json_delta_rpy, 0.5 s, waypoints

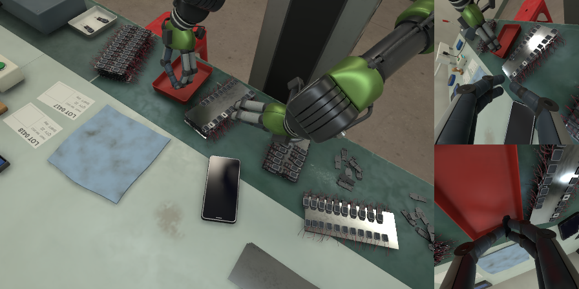R 207 -207 52, 35 22 -91, 5 97 25, 4, tips 0 -11 144, 12 11 146, -12 9 146. L 254 7 121, -11 -79 -60, -47 57 -67, 7, tips 0 13 146, 12 -11 146, -12 -12 146. Camera 637 151 621, -49 -25 -84, -56 82 9

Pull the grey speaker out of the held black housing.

{"right": {"position": {"x": -5.8, "y": -7.3, "z": -20.7}, "rotation": {"roll": 0.4, "pitch": -2.5, "yaw": 0.0}, "grip": 0.00, "thumb": {"thumb_x": 0.0, "thumb_y": 3.0, "thumb_z": -1.1}, "index": {"index_x": 0.0, "index_y": -3.8, "index_z": -1.4}, "middle": {"middle_x": 0.0, "middle_y": -2.7, "middle_z": -0.7}}, "left": {"position": {"x": -0.2, "y": 0.6, "z": -0.1}, "thumb": {"thumb_x": 0.0, "thumb_y": 0.2, "thumb_z": 0.1}, "index": {"index_x": 0.0, "index_y": -0.1, "index_z": 0.0}, "middle": {"middle_x": 0.0, "middle_y": 0.3, "middle_z": 0.1}}}
